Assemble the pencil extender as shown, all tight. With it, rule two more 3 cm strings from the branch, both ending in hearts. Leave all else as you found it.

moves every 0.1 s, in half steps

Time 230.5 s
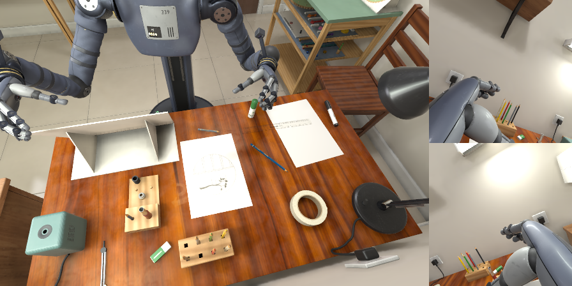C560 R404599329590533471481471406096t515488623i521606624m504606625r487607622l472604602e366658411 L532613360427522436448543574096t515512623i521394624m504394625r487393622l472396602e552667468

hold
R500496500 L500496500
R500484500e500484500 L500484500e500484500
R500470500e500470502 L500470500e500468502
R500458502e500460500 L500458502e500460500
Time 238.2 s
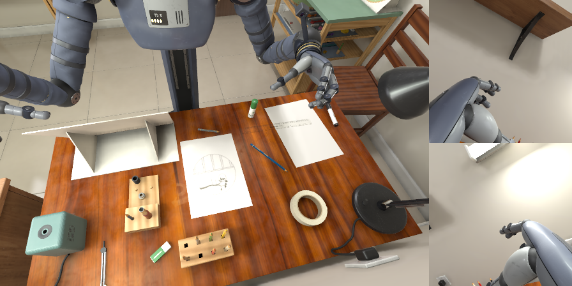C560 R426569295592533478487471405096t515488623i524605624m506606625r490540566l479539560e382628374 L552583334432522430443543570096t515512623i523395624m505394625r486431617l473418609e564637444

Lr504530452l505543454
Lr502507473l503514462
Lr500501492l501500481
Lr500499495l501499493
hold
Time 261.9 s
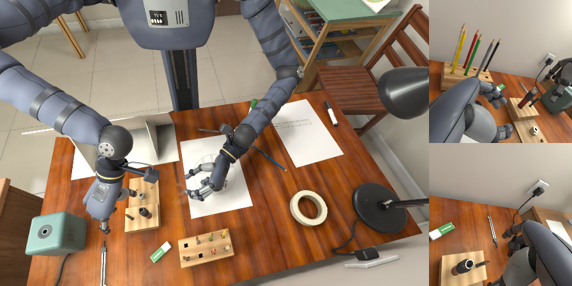C560 R444642281499600500454500411057t515497624i515594625m506543574r490540566l479539559e391559338 L488650304410543488487500599033t515477624i524429625m506429625r490460566l479461560e575626398

Rt500514501i500485501
Rt500511500i500488500
Rt500511500i500489500
Rt500511500i500489500
Rt500510500i500488500
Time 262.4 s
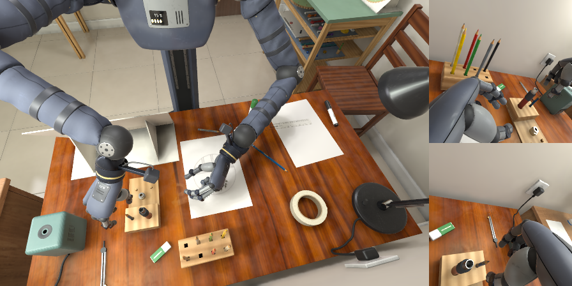C560 R444642281499600500454500411029t515516625i515575626m506543574r490540566l479539559e391559338 L488650304410543488487500599033t515477624i524429625m506429625r490460566l479461560e575626398

Rt500509500i500488500
Rt500509500i500494500
Ri500497500
Rt501505499i501493499m500500499
Rt500504500i500497500m500501500
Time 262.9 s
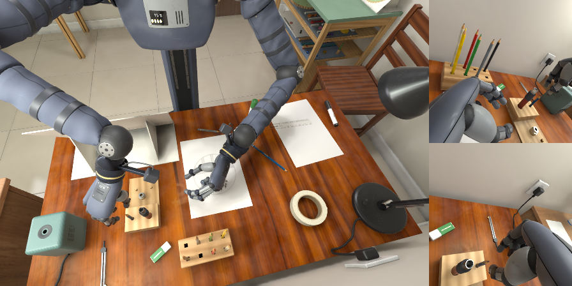C560 R444642281499600500454500411012t515527624i515563625m507543574r490540566l479539559e391559338 L488650304410543488487500599033t515477624i524429625m506429625r490460566l479461560e575626398

Rt500505499i500495499
Rt500502500i500502500m500500501
R500506500i500502500e504496499
R500514500
R500526500
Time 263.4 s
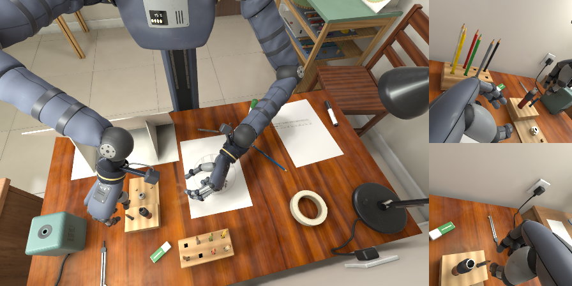C560 R444644281499600500454500411010t515529624i515564625m507544575r490540566l479539559e392559338 L488650304410543488487500599033t515477624i524429625m506429625r490460566l479461560e575626398

R499538502
R498536501
R498530501
R500528500
R502528501
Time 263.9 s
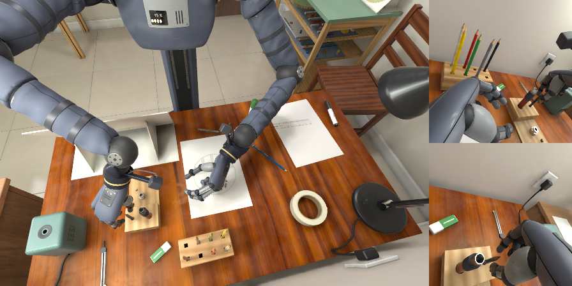C560 R444653282499600500454500411010t515529624i515564625m507544575r490540566l479539559e394565338 L488650304410543488487500599033t515477624i524429625m506429625r490460566l479461560e575626398

R500524500
R498520501e504506499
R500512500
hold
hold
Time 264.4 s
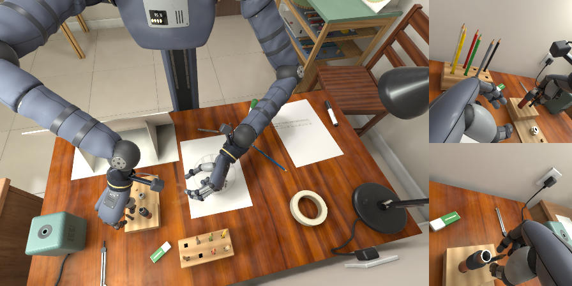C560 R444657282499600500454500411010t515529624i515564625m507543575r490540566l479539559e395567337 L488650304410543488487500599033t515477624i524429625m506429625r490460566l479461560e575626398

Rt500502500i500499500
Rt500505500i500496500
hold
Rt500505500i500495500
Rt500504500i501495500
Rt500504500i501495500
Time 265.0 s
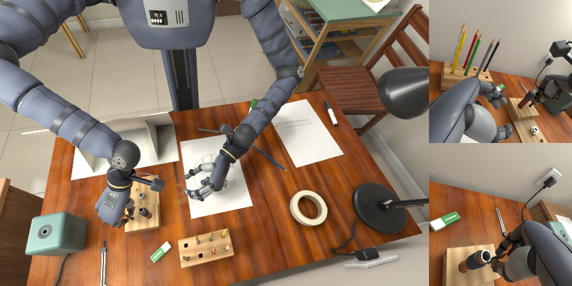C560 R444657282499600500454500411000t515536624i516558626m507543575r490540566l479539559e395567337 L488650304410543488487500599033t515477624i524429625m506429625r490460566l479461560e575626398

Rt500504500i501495500
Rt500501499i500498499
Rt501507497i501493497m500500498r500500499l500500499
Rt501514495i502487495m500500497r500500497l500500497
Rt502517494i503484494m500500497l501500497
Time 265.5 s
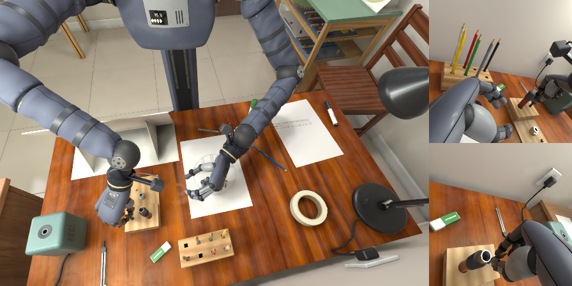C560 R444657281499600500454500411000t515538624i516555625m507544572r490540564l478539558e395567337 L488650304410543488487500599033t515477624i524429625m506429625r490460566l479461560e575626398

Rm500500497r500500497
Rm500500497r500500497l501501498
Rm500500497l501501498
Rm500500497r500500497l500500498
Rm500500497l500500498
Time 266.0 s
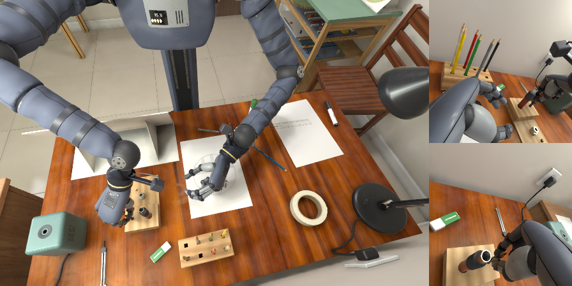C560 R444657281499600500454500411000t515538624i518555625m507544568r490540560l479540554e395567337 L488650304410543488487500599033t515477624i524429625m506429625r490460566l479461560e575626398

R499494502m500500497r500501497l500500498
R499484502
R500474500t503516494m500500497r500501498l500501498
R500468500
R500462500
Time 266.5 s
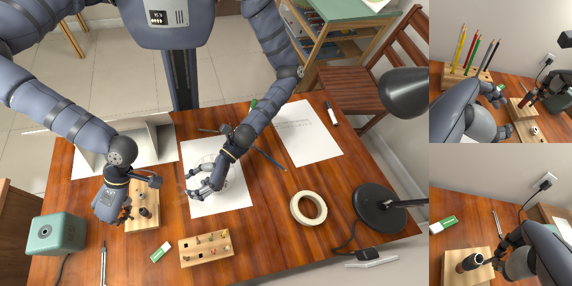C560 R444651282499600500454500411000t515538624i518555625m507544564r490541557l479541552e393564338 L488650304410543488487500599033t515477624i524429625m506429625r490460566l479461560e575626398

R500454500m500501499r499501499l500501499
R500440500e493462504
R500426500e490450507
R502414501e487448511
R506408502t504516494r500501500e489452511
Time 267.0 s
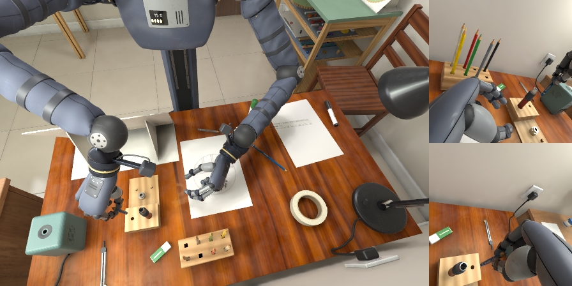C560 R445631282500600500454500411000t515538624i518555625m507545563r490542556l478542551e390553339 L488650304410543488487500599033t515477624i524429625m506429625r490460566l479461560e575626398

R526426505e507466504
R552454508e533480495
R558482508e546488490
R548502507e540500490
R526514505
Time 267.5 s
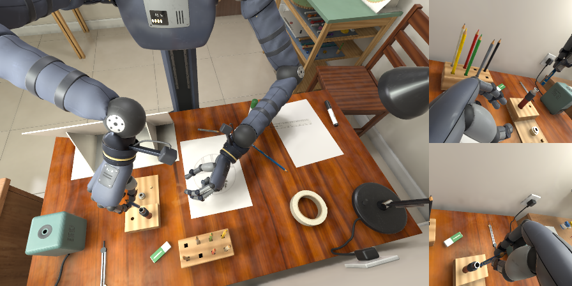C560 R456624284499600500454500411000t516538624i518555625m507545563r490543556l478542551e398548338 L488650304410543488487500599033t515477624i524429625m506429625r490460566l479461560e575626398

R508518502
R498514499
hold
Rt505516494
hold
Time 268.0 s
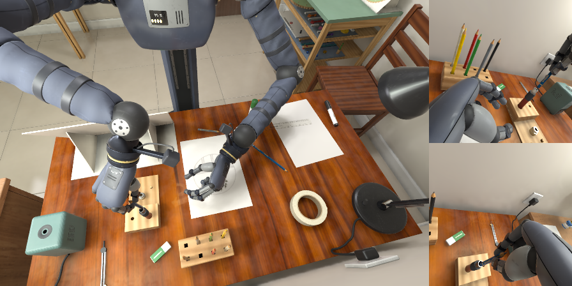C560 R457626284499600500454500411000t516538624i518555625m507545563r490543556l478542551e399550338 L488650304410543488487500599033t515477624i524429625m506429625r490460566l479461560e575626398

hold
R501502502493500504500
R505504505482500512500
R505508505485500510500
R503510503
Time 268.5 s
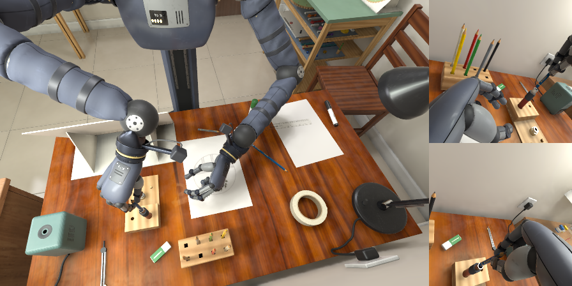C560 R457627284494599491455489412000t517538624i518555625m507545563r490543556l478542551e402550337 L488650304410543488487500599033t515477624i524429625m506429625r490460566l479461560e575626398

R499512502499500502500
R498512501
R498512499
R500512500
R500516500t502515495i501484493
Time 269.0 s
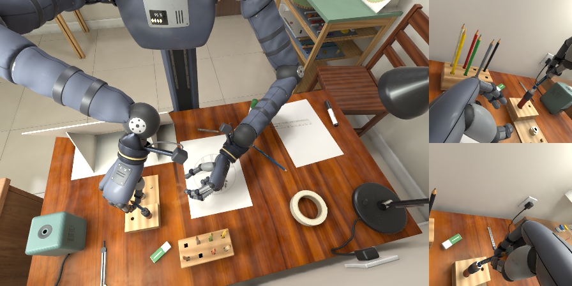C560 R457629284493599491454489412000t517539624i518556625m507545563r490543556l478542551e402552337 L488650304410543488487500599033t515477624i524429625m506429625r490460566l479461560e575626398

R500520500
R501500498500500500500
Rt498512495
hold
hold
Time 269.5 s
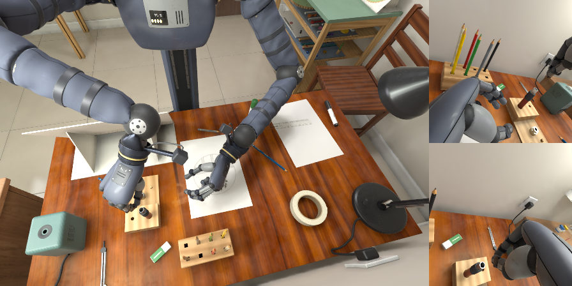C560 R457629284493599491454489412000t517542623i517552624m507545563r490543556l478542551e402552337 L488650304410543488487500599033t515477624i524429625m506429625r490460566l479461560e575626398

hold
hold
hold
hold
Rt498497502i500503502m500499509r500498508l501498507
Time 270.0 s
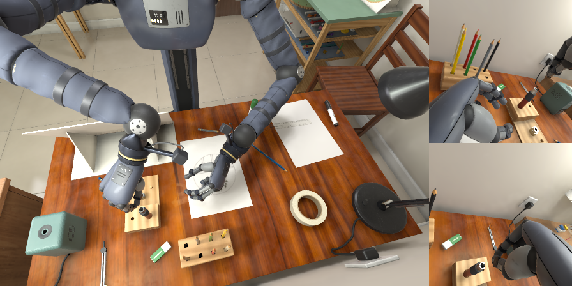C560 R457629284493599491454489412000t517542623i517552624m507545563r490543556l478542551e402552337 L488650304410543488487500599033t515477624i524429625m506429625r490460566l479461560e575626398

R500500500500498500500t498499501i500501502m500499512r500497510l501497509
R504498495499496498500r500498508
R508496488497492497500t499501499i500498499m499500504
R513496483495488495500t500508497i501490496m500500499r500501499l500501499
R519494478493484494500t501515494i503485493m500500497r500500497l501500497e498494501
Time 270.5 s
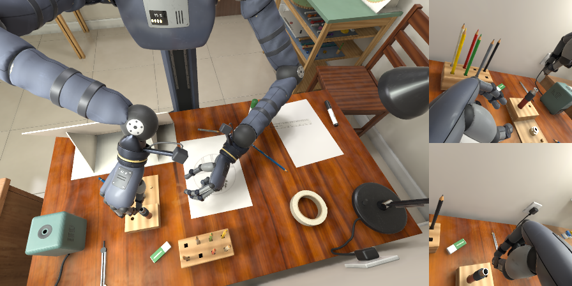C560 R459629281497599488461487409000t515541623i517552625m506543573r490540565l479539559e401552337 L488650304410543488487500599033t515477624i524429625m506429625r490460566l479461560e575626398

R523492471492480492500t501513496i502488495m500500497r500500497l501500497e502492501
R528488468490476491500t500503499i500497499m500500497r500500497l501501497e498494501
R530484467488470490500t500501499i499499499m500500497r500500497l500500497e491498502
R532480465486466492500t500501499m500500497r500500497l500500498e489496503
R534478466486462492500i501498499m500500497r500501498l500501499e489496503
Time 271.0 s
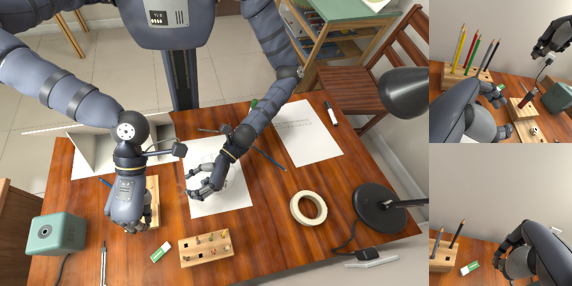C560 R468625271509597478486479403000t515541623i517553625m506544569r490540560l479539554e400550338 L488650304410543488487500599033t515477624i524429625m506429625r490460566l479461560e575626398

R540476470483458493500e489496503
R541472474481454495500r500501500e487498503
R541470478480448497500t500499501i500500501m500500507r500499506l500499506e486492504
R539470486480444498500e486492504
R535472495481442503500t500500501i500499500l500499504e484496504
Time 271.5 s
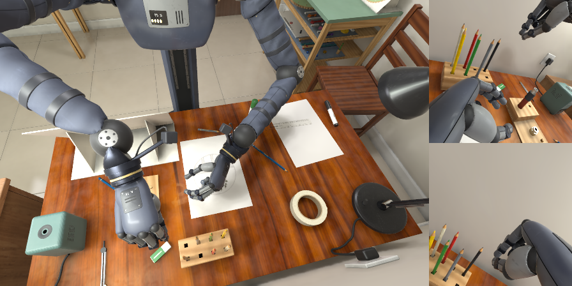C560 R480617265524592470531463412000t515540624i517554626m506543574r490540565l479539559e398549338 L488650304410543488487500599033t515477624i524429625m506429625r490460566l479461560e575626398

R532474505480440505500t500501500e484498504
R527478516479438507500t501505498i501493498m500500499l500500499e484498504
R518486524478436511500t501511495i502487495m500500497r500500497l500500497e482498505
R507492533480436513500t502515493i503483492l501500497
R497498541483434516500t501507498i501492497m500500497r500500497l501501497
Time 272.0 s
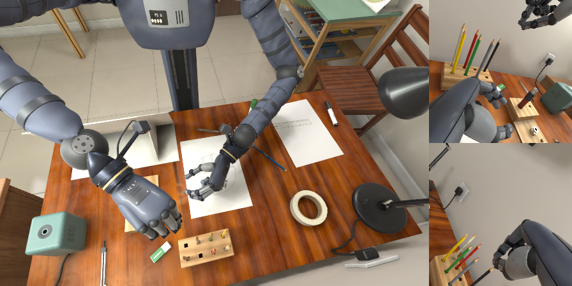C560 R486613271533589470577456454000t515541623i517550625m506544571r490540563l479539557e394547340 L488650304410543488487500599033t515477624i524429625m506429625r490460566l479461560e575626398

R485504546484434518500t501501500i501499500m500500497r500500497l501501498
R473512551486434521500m500500497r500500497l500500498
R463518552490436522500m500500497r500501498l500501498e486498504
R450522552493438525500l500500499e486500504
R435524553495440526500t500502499
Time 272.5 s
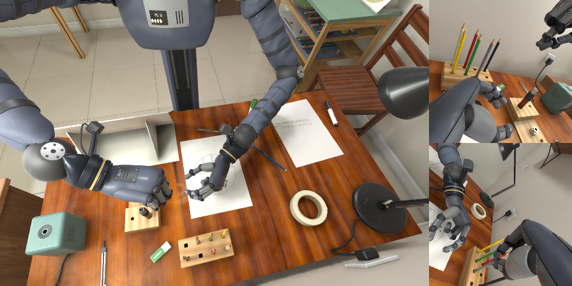C560 R475617285529593479595473513000t515540624i517552626m506544567r490541560l479540554e390546341 L488650304410543488487500599033t515477624i524429625m506429625r490460566l479461560e575626398

R427522552499442527500m500500501l500500501
R420520548501444527500m500500501
R415518543505448526500e491500504
R412514540508452525500r500501500
R411510537509456525500
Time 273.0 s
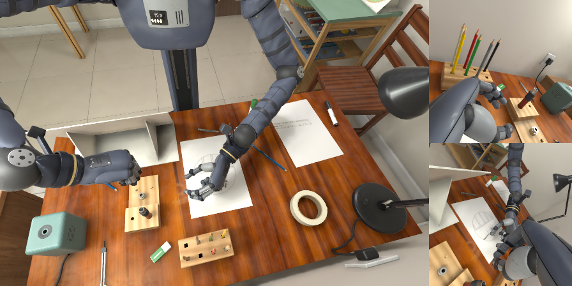C560 R452622298513599492581493558000t515540624i517552626m506544568r490541560l478540555e386544343 L488650304410543488487500599033t515477624i524429625m506429625r490460566l479461560e575626398

R414504534509462525500
R417498529510466524500i500497499e493498502
R422496526513470520500e493502502
R430494522514474518500e498500501
R439492516512478518500
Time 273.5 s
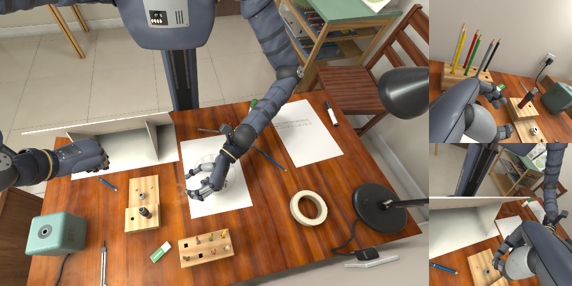C560 R429621306495600504561500579000t515540624i517551625m506544568r490542560l478541555e384543344 L488650304410543488487500599033t515477624i524429625m506429625r490460566l479461560e575626398

R450492515510482515500t501503499
R459492513509486513500
R469492508506490508500
R480494505505492505500
R489496503e496506499
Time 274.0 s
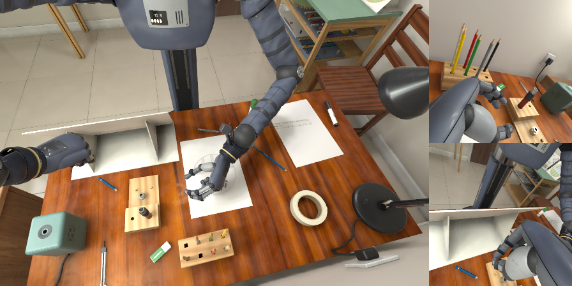C560 R420619309486599509552500585000t515540623i517551625m506544568r490542560l478541555e384542344 L488650304410543488487500599033t515477624i524429625m506429625r490460566l479461560e575626398

hold
hold
hold
Rt501500500i500502500
Rt500486503i498517503m500500501r500500501
Rt500472504i498533503m500500503r500500502l500499501
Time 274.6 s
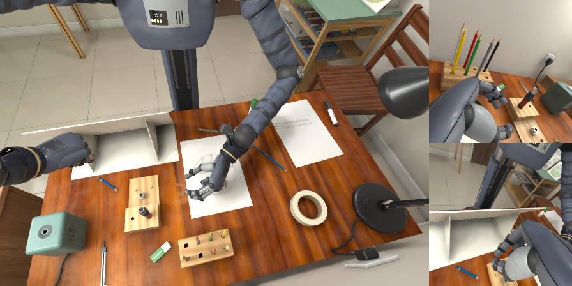C560 R420619309486599509552500585005t515533625i516562628m506544569r490541561l478540555e383543344 L488650304410543488487500599033t515477624i524429625m506429625r490460566l479461560e575626398

Rt500457500i499543499m500500505l500500502
Rt501463497i500537495m500500505r499500502l500500502
Rr499500502l500500502
Rt500488497r500500502
Rr500500502l500500501
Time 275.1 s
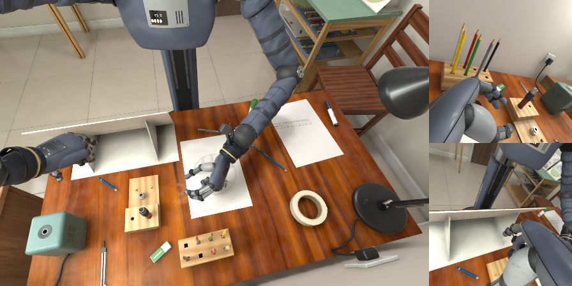C560 R420619309486599509552500585070t515489623i515605624m506544574r490541564l478540558e383543344 L488650304410543488487500599033t515477624i524429625m506429625r490460566l479461560e575626398

Ri500501500l501500501
R500506500499500502500t500513502i500486502r500499502l501499502
R500514500501500502500t500517500i500482498
R500526500501500502500t500516497e498526493
R500538500501500502500t500511490i500489486e494538492
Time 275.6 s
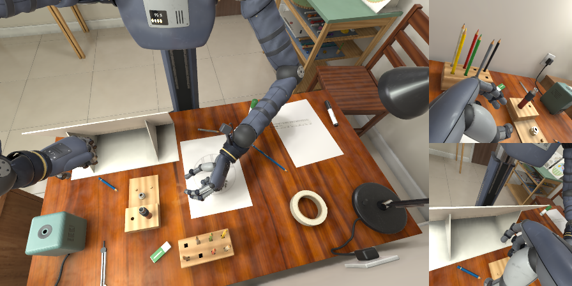C560 R420624309484598510552500585044t515506622i515587622m506544574r490540566l479539560e384546344 L488650304410543488487500599033t515477624i524429625m506429625r490460566l479461560e575626398

R500544500503500503500t501511484i501489485e498544491
R500544500503500505500t501510486i501490488e500546492
R500544500t501512491i501490495e500544492
R500544500501500504500t500510497i501491499e507536491
R499544502501500504500t501511500i501495500e508530494
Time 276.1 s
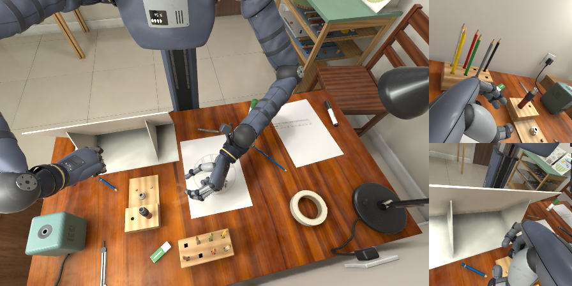C560 R420636309480597512552500585019t517523606i517569608m506544574r490540566l479539560e384557341 L488650304410543488487500599033t515477624i524429625m506429625r490460566l479461560e575626398

R501546502503500503500t501507500i501495500e512530495
R502544501503500503500t499496500i500499500e516526494
R501544498501500504500t499497499i500495499m500500498r500500498l500500498
R500544500501500504500t500500499i500498500m499500500r500499500l500500499
R499546502503500505500t501503500m500500501r500500501l500500501
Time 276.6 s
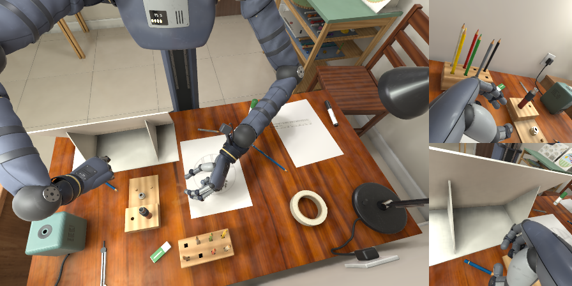C560 R420649309476596515552500585014t517526606i518565607m506543573r490540565l479539559e388566339 L488650304410543488487500599033t515477624i524429625m506429625r490460566l479461560e575626398

R500544500t501504500m500500501r500500501l500500501e511540499
R500544500501500502500t500501500i500498500e511542499
R500544500501500504500t500502500i500499500e518540497
R500544500501500504500i500498499e524534494
R500544500501500504500i500501500e526532497
